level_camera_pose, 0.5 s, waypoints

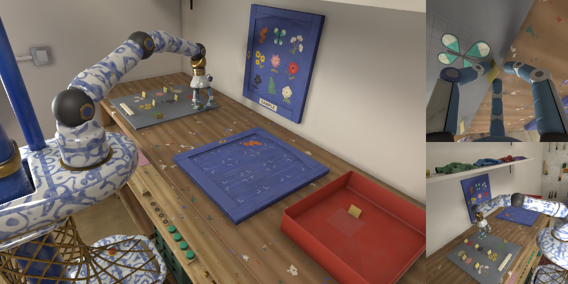R -36 564 1222, 9 98 -18, 45 -20 -87, 24, tips 0 -20 147, 17 10 147, -17 10 146. Base. Camera 593, 2 53 85, 100 -3 0
R491641555509598482545480413024t500500500i500500500m500500500 B500500500

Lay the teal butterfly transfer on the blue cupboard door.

R490641556509598482546480414011t500507500i494496500m505497500
